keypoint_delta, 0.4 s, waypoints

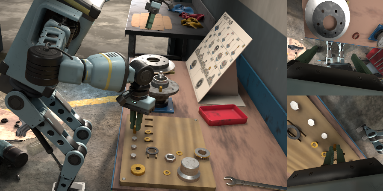R 17 626 1008, -2 100 0, -88 -2 48, 11. L 58 445 1701, -22 94 -27, 6 -26 -96, 110. Base. Camera 654, 3 45 89, 100 -7 0

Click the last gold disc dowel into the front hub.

R500491500495500504512501494 L499500501501500500501500500 B500500500
